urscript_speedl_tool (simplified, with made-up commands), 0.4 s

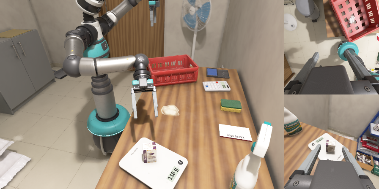R -10 445 509, 6 57 -82, -100 0 -8, 66. L 62 300 1289, 1 100 0, -27 0 -96, 80. Camera 621, -3 57 82, 100 5 0

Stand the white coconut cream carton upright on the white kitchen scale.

halt
